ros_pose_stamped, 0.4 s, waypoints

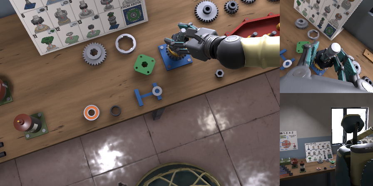R 684 -146 907, 61 35 -71, 50 -87 1, 56. Base. Camera 377 84 1822, 19 -6 -98, -32 -95 0
pose: {position: {x: 0.6844, y: -0.1462, z: 0.9067}, orientation: {x: -0.893, y: -0.241, z: -0.369, w: 0.096}}
gripper: {position: 0.0561}
base: {forward: 0.0000, left: 0.0000, turn_left: 0.000}

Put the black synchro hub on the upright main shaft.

pose: {position: {x: 0.6843, y: -0.1461, z: 0.8723}, orientation: {x: -0.892, y: -0.240, z: -0.369, w: 0.098}}
gripper: {position: 0.0461}
